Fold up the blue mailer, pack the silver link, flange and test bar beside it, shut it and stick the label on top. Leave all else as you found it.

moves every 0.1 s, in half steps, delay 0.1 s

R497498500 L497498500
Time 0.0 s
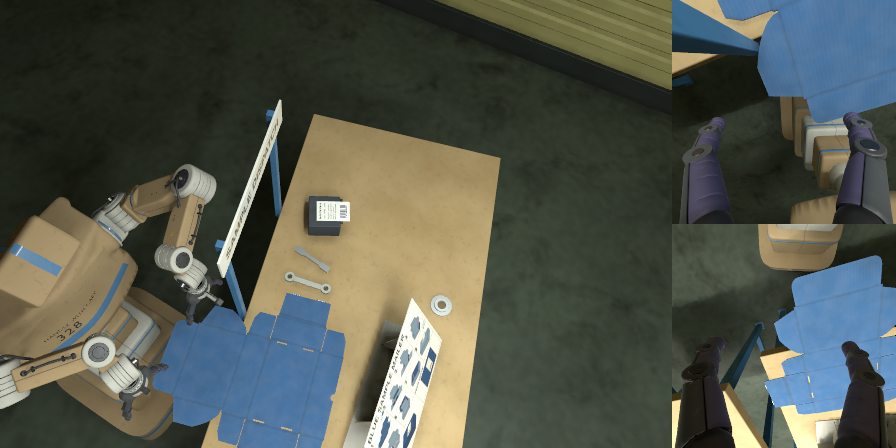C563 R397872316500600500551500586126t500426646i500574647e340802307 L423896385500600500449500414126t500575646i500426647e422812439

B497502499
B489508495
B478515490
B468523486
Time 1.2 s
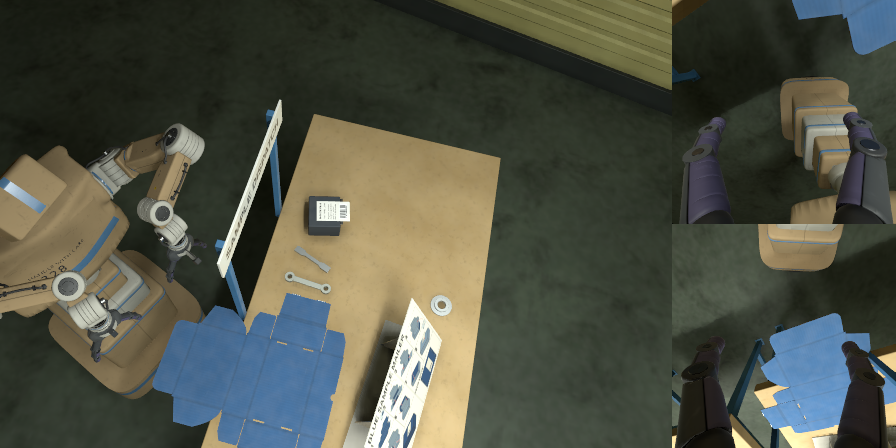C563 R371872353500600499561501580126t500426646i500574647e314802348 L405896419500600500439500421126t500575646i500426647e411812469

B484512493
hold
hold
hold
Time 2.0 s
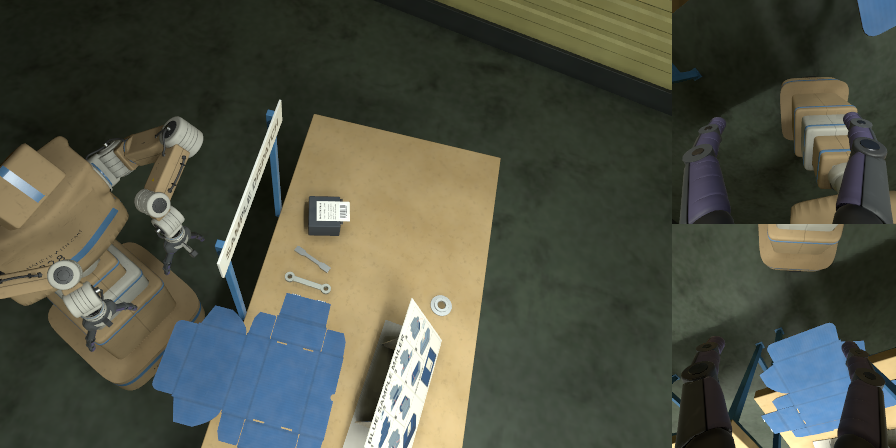C563 R368872358500600500562500578126t500426646i500574647e309802357 L403896423500600500438500422126t500575646i500426647e409812476

R496514498512478495500t500503500i500497500 L495510494487482522500t500497500i500504500
R496528498525456492500t500512500i500488500 L492522491475464545500t500488500i500512500
R496536498532448488500 L494528490471454556500t500488500i500512500
R497534497534452484500t500510499i500489499 L494526490476454555500t500490500i500511500
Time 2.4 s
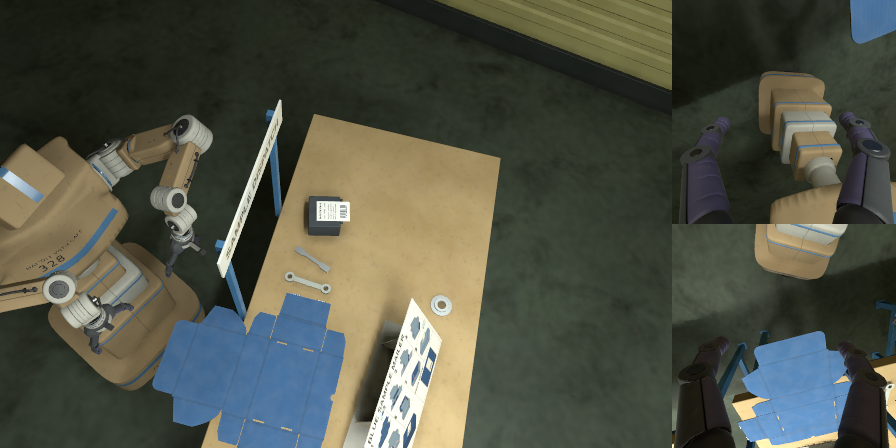C563 R368875358502600508549492587122t500430647i500569647e308803350 L402898422485598490449484415122t500570646i500431647e414819483

R495536497539456478500t500507500i500490500 L492524488481452555500t500493500i500511500
R494538492543460474500t500506500i500489500 L494524487487450559500t500495500i500511500
R494538492545468472500t500505500i500488500 L497524487489452559500t500495500i500511500
R496540493548474470500t500506500i500489500 L500526487491450560500t500494500i500511500
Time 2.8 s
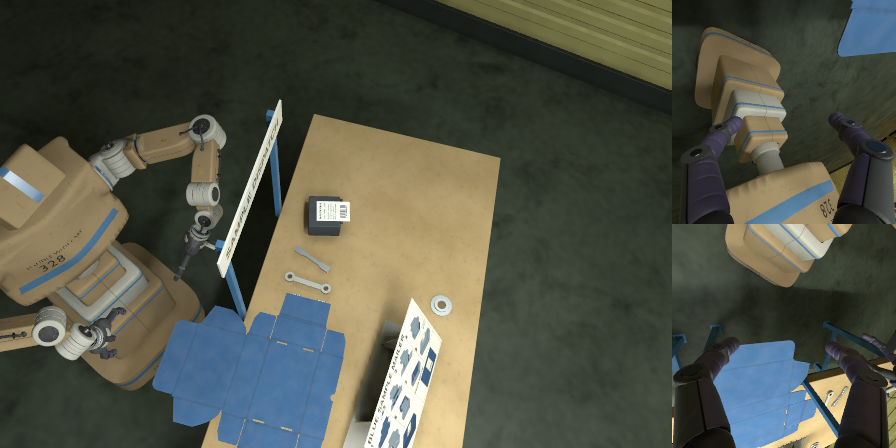C563 R368883358509593536516463592096t500442646i500555647e302812331 L400904419455583467492460409095t500558646i500446647e421836497

R498540494550482466500t500507500i500489500 L500524487495450559500t500493500i500511500
R498542491550488463500t500508500i500488500 L498524486499452561500t500492500i500511500
R498544491551498462500t500508500i500488500 L499522483499452561500t500492500i500512500
R501544492553504463500t500508500i500488500 L503522482501452562500t500492500i500512500
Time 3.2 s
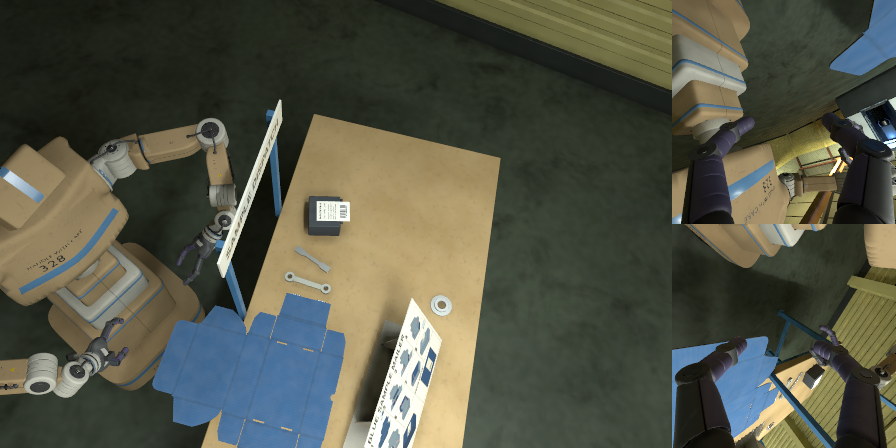C563 R368892357522568570488431571071t500452646i500539647e293831313 L400909415439555443546467418072t500549646i500460647e421852507

R501544492551512464500t500508500i500488500e449620462 L503522482503454563500t500492500i500512500
R502544493548520467500t500508500i500489500 L504522480503456563500t500492500i500511500
R502546493548528470500t500511500i500494500 L504522480503456563500t500489500i500506500
R504546492548536473500t500512500i500496500 L506522479505454564500t500488500i500505500e485554513
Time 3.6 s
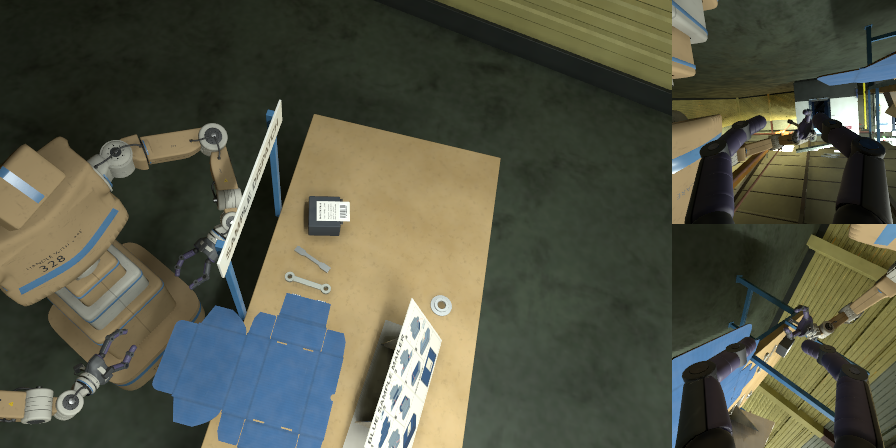C563 R370900356540537584476416549050t500460646i500527647e282855304 L402913411440533427576494435051t500540646i500472647e419865512

R506544492545542475500t500512500 L506520476505456564500t500487500
R506542492541546481500t500503499i500493498 L506518474505458564500t500497499i500507498
R508542494540550485500t500510497i500482494 L508520472504458567500t500490497i500517494
R509538495535552489500t500504499i500495499 L508518472503458566500t500497500i500499500
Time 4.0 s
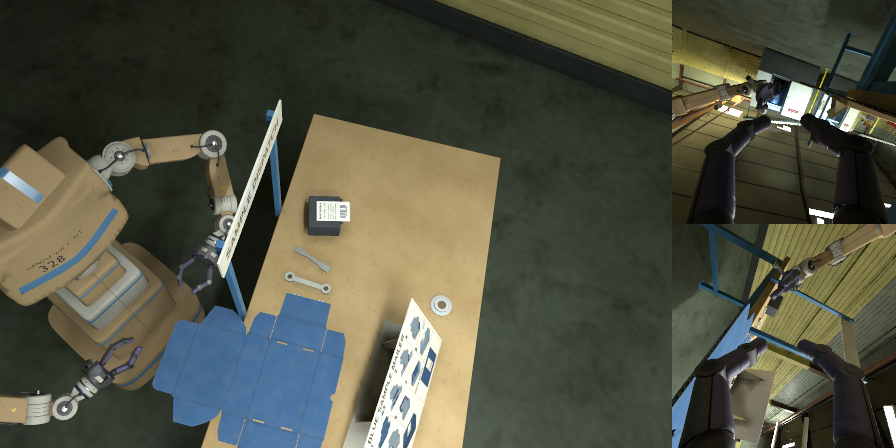C563 R372910354569500573471408527031t500473646i500521646e270880306 L404918405458510410585540465031t500527646i500480646e415876515

R510540497535556494500t500510498i500491497 L509520471503456566500
R510538497533556498500t500498502i500510503 L510518468502458564500
R510538497531558503500 L511518467502456567500
R512534495528560508500i500510503e494566552 L513516466499456567500
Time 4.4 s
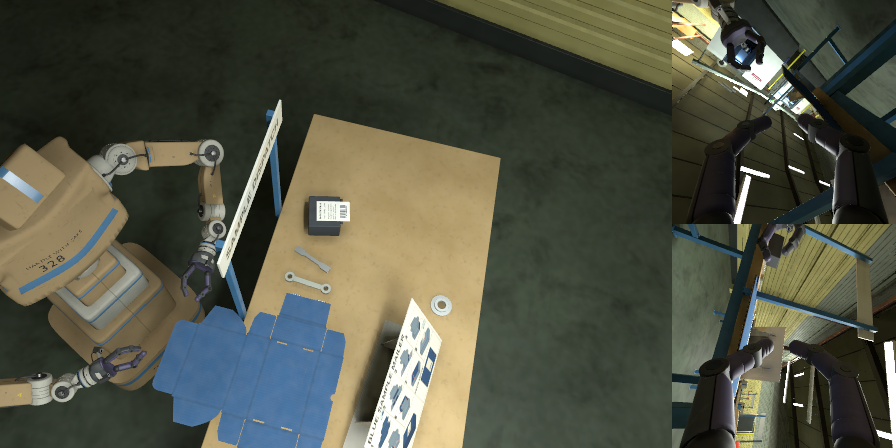C563 R375917352588485544475405517016t500481644i500513644e263897314 L407922399481500402567573487028t500523646i500479646e411888514

R515534496524560513500 L511518464496456566500
R516532497523558517500 L513516463495456565500
R516532497522558520500 L515516461493454563500
R514526498520554520500 L513514466494458558500e465558456
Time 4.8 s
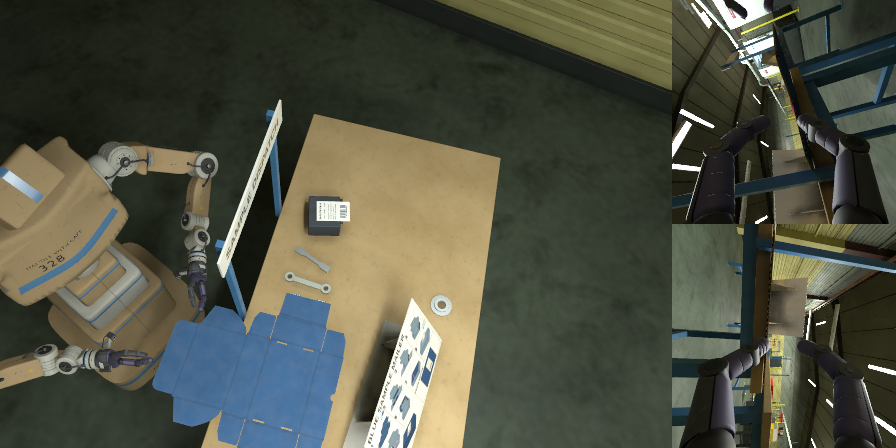C563 R378924349599489502489401508030t500476646i500523647e262910325 L412926392513497401528596500030t500523646i500477647e404900510

R510518502513534515500 L506510476495472538500e479538466
R505506503506514508500
L496496495500496503500
R500496503502502499500
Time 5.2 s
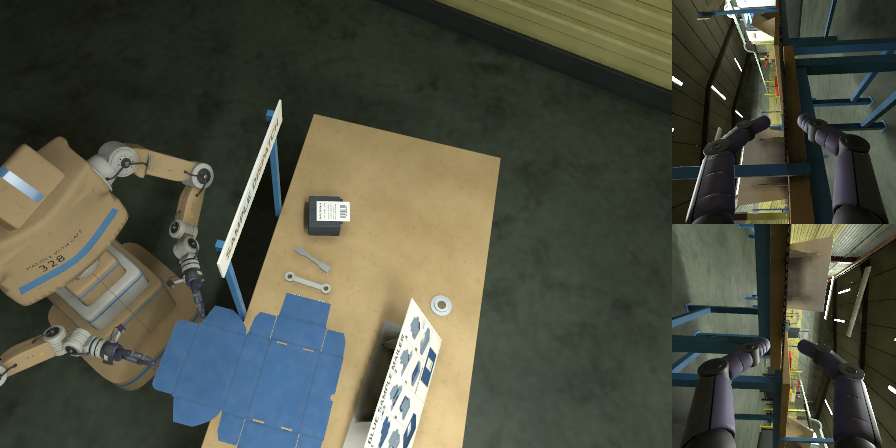C563 R380929348597500477500400500030t500476646i500523647e266918335 L415929388533500406500600500030t500523646i500477647e400908504

hold
hold
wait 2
R498496501 L497496500
R497494503 L496494501
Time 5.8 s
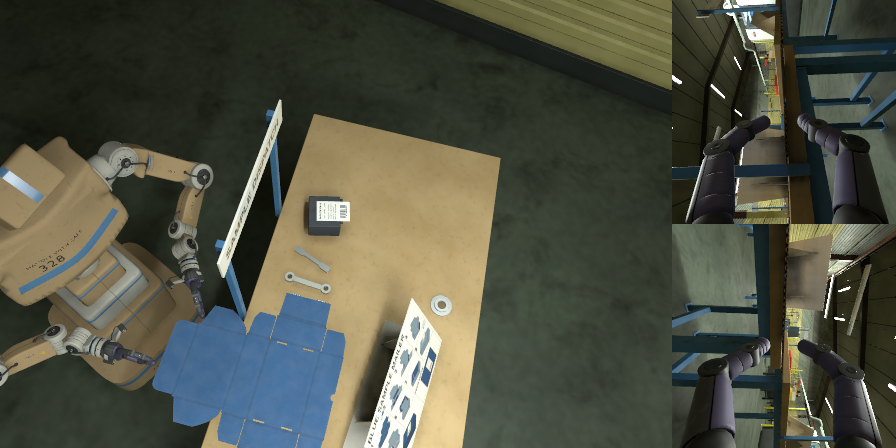C563 R380929348597500476500400500030t500476646i500523647e266918336 L414929388534500406500600500030t500523646i500477647e400908504

L496494501
hold
hold
R529498494t500506500i500495500 L508496475t500494500i500505500
R561498485 L517498449
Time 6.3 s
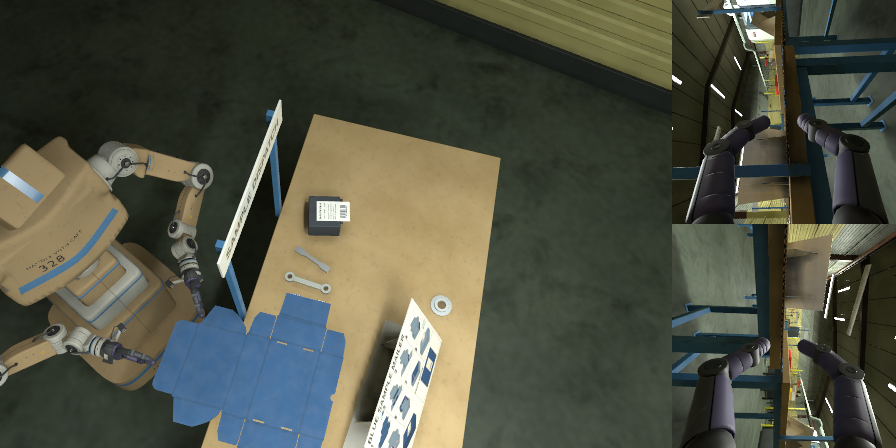C563 R380928348597500477500400500030t500476646i500523647e266918336 L414928388534500406500600500030t500523646i500477647e400908504

R578498481i500495500 L521498435i500505500
R575498483t500506498i500491497 L521498438t500494498i500508498
R566498486t500501500i500498500e561488504 L519496448t500499500i500502500
R559498486 L513496457t500501500
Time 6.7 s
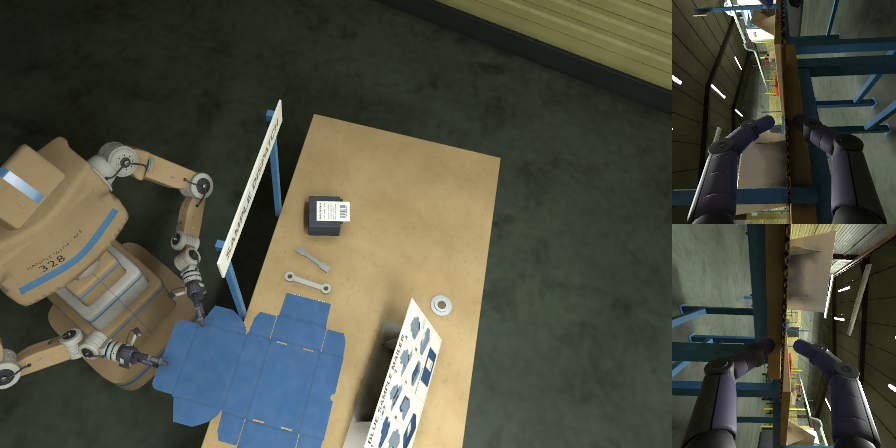C563 R392929345597499476499400500019t500482646i500518647e277918338 L418928377534500406500600500019t500518646i500482647e400910494

R551496489 L510498465i500498501
R536496493t500499500 L509498471
R517496496i500501500 L504496483
R504498499
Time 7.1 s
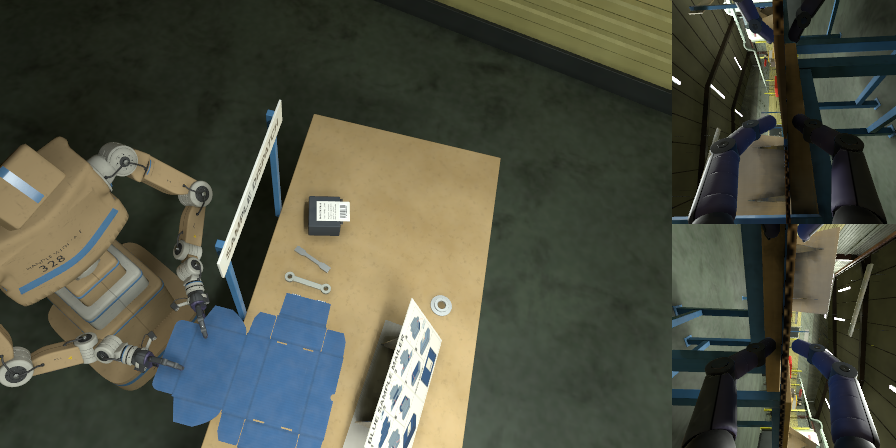C563 R405929342597499476499400500016t500483646i500516647e287916339 L421929368534500406500600500017t500518646i500484647e400911487

hold
R498496501
hold
hold
L498498501
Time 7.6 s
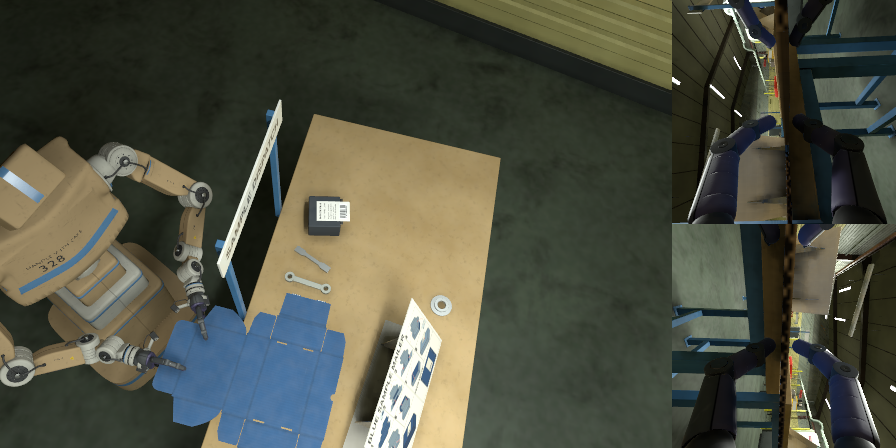C563 R406929342597500477500400500018t500483646i500517647e287916339 L421928367534500406500600500018t500518646i500484647e400911486

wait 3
Rt500505500i500495500 Lt500495500i500505500
hold
Rt500505500i500495500 Lt500495500i500505500
Rt500505500i500495500 Lt500495500i500505500
Rt500505500i500495500 Lt500495500i500505500
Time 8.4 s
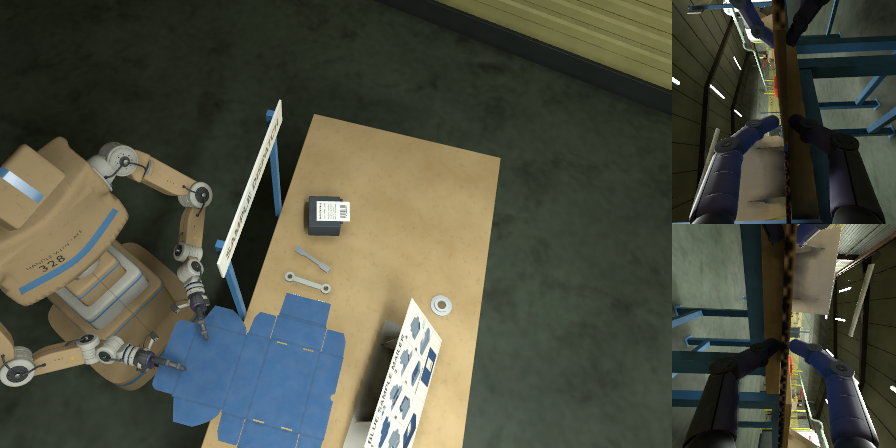C563 R406929342597500477500400500008t500487646i500513647e287916339 L421929367534500406500600500009t500513646i500488647e400911486

Rt500505500i500495500 Lt500495500i500505500
Rt500505500i500495500 Lt500495500i500506500
Rt500505498i500492497 Lt500494497i500509496
Rt500515491i500476486 Lt500484491i500524486
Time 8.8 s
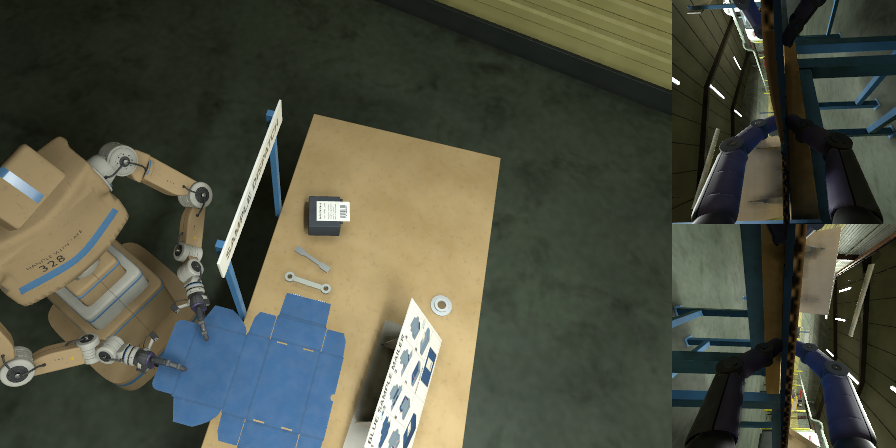C563 R406929342597500477500400500000t500492647i500509647e287916339 L421929367534500406500600500000t500509647i500492647e400911486

Rt500524484i500464474 Lt500475483i500536473
R496494493t500526482i500461471 L496494495t500473482i500538471
R493490482t500526483 L494488484t500473483i500538472
R490484472 L491484474
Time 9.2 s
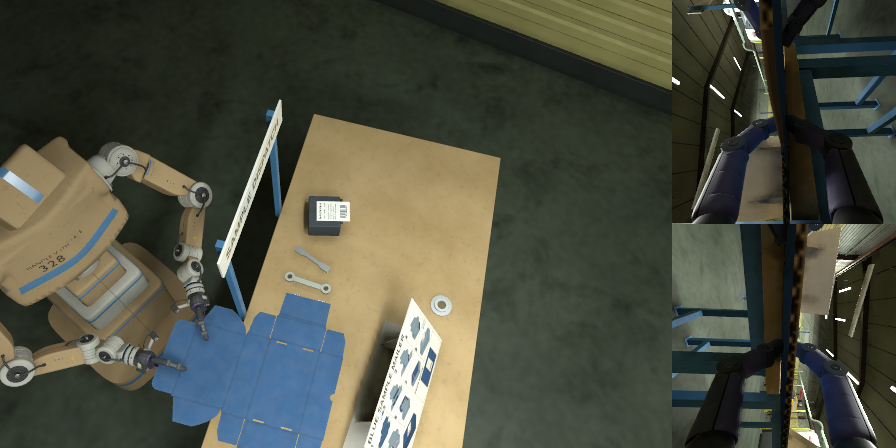C563 R406928341597500477500400500000t500494645i500507646e287915339 L421928367533500406500600500000t500507645i500494646e400911486

R487480466 L490480469
R485474463 L487474466
R482464463 L485464463e506490464
R478456458 L479456460
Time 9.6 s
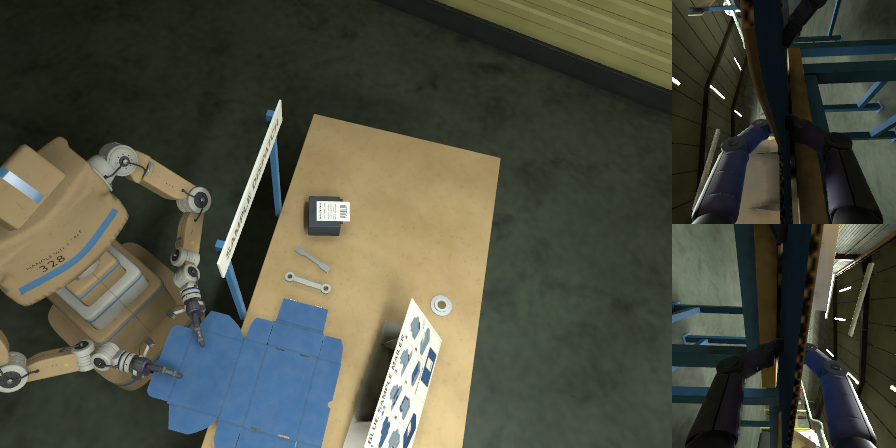C563 R404926336597500477500400500000t500494645i500507646e284913334 L420926361533500406500600500000t500507645i500494646e400911480

R475452458 L475452461
R469446458 L469446461
R465442459e464462452 L466442460
R462440459 L462440461
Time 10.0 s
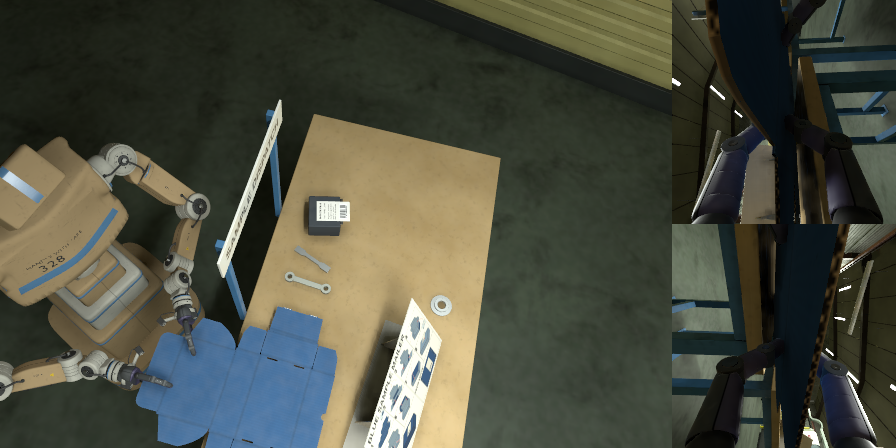C563 R399916326597500476500400500000t500494645i500507646e278908326 L414916351534500406500600500000t500506645i500494646e400909473

R461442460 L460440463
R458442462 L457440465
R459446467 L459446470
R457446468 L457446471e492484454
